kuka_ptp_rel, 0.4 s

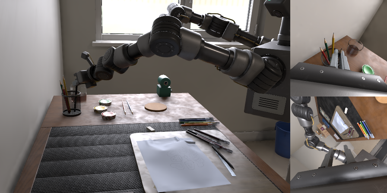R joints 113 -12 -93 38 -64 79 -23, 500 173 303, -56 69 -46, -5 -58 -81, 33. L joints -57 136 24 78 0 -5 -56, 779 481 142, 88 -7 -47, -12 -99 -8, 6. Torso joints 520. Camera -126 1285 469, 53 -79 -31, -82 -57 4

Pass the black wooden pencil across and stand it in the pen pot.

L: PTP_REL {A1 -0.10, A2 0.03, A3 -0.15, A4 0.21, A5 0.24, A6 -0.59, A7 -0.36}
L: GRIP(30.3)
